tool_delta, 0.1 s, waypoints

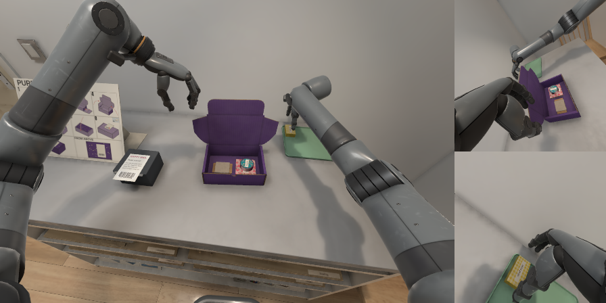R 293 457 653, 1 100 -1, 14 1 99, 90, tips 17 -7 124, 28 99 125, 6 100 124, -17 100 121. L -130 256 441, 0 100 0, -95 0 -32, 40, tips 17 -18 124, 26 -74 125, 6 -75 125, -15 -75 121. Base. Camera 1386, 0 71 70, 100 0 0

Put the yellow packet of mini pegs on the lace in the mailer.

R500500499499500500500t500500500i500500500m500500500r500500500 L501499499500500501499t500500500i500500500m500500500r500500500 B500500500
